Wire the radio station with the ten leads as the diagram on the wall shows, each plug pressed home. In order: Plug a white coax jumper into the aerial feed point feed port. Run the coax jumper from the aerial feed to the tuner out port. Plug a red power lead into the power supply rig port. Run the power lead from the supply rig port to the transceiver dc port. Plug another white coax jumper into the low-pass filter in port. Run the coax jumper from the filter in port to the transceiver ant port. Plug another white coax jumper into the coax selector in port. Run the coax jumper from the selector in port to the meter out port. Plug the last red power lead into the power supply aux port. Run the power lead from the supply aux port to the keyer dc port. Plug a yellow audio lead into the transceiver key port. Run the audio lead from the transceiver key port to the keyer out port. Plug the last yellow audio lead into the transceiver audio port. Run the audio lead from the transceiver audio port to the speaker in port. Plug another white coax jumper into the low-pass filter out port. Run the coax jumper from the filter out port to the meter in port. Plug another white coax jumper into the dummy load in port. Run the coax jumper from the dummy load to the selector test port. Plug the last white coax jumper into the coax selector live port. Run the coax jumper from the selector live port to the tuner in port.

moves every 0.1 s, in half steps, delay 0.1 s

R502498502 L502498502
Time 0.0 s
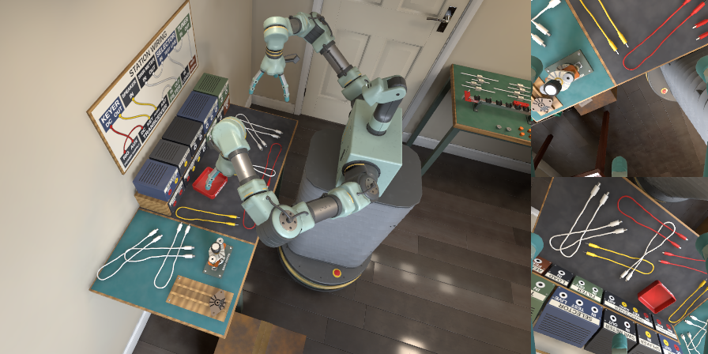C556 R521708495500600500475500403142t500418647i571541647m429541647e563674545 L487721393500600500525500597142t500582647i571459647m429459647e521684335

hold
hold
hold
R504498499
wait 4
Rt500501500i499500500m501500500
R503498504t500509500i492496500m508496500
R505500505t500512500i490494500m510494500
Rt500511500i491494500m509494500
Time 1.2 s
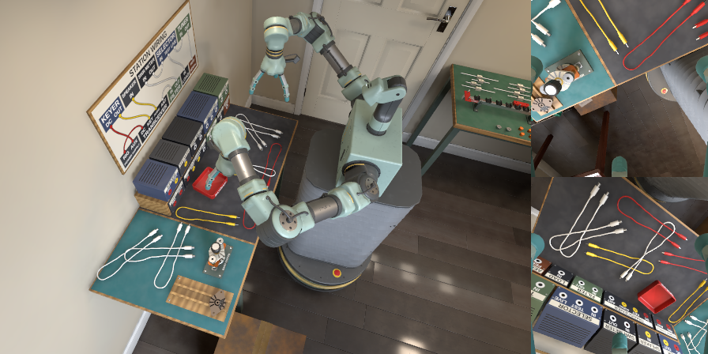C556 R521708495500600500475500403136t500424647i566538647m434538647e564674545 L487721393500600500525500597142t500582647i571459647m429459647e521684336

Rt500508499i491495499m509495499
Rt500506500i491495500m509495500
Rt500505500i491495500m509495500
Rt500506500i490494500m510494500
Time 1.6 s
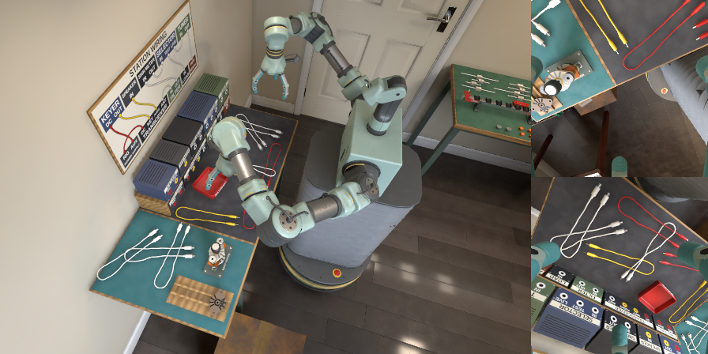C556 R522708495500600500475500403108t500436647i553531647m447531647e564674546 L487720393500600500525500597142t500582647i571459647m429459647e521684336

Rt500507500i490494500m510494500
Rt500508500i490494500m510494500
Rt500508500i490494498m510494498
R504496501t500508500i490494494m510494494
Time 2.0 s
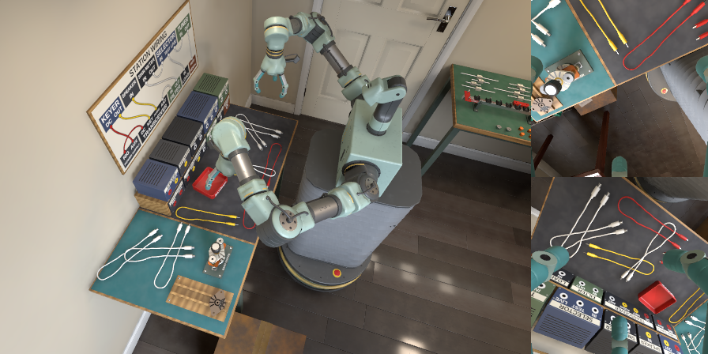C556 R522708495500600500475500403084t500445647i541524646m459524646e564674546 L487720393500600500525500597142t500582647i571459647m429459647e521684336

Rt500508500i490494490m510494490
Rt500508500i489494488m511494488
Rt500512494i490494491m510494491
Rt500512490i491495495m509495495
